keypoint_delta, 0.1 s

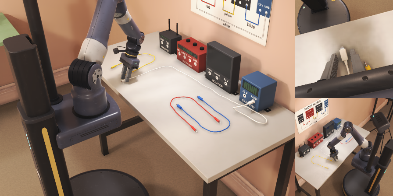R -162 981 1623, -31 93 -22, -57 0 82, 30. Base. Camera 1797, -3 56 83, 100 5 0

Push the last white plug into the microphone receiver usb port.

R500500501483499524517499475 B500500500
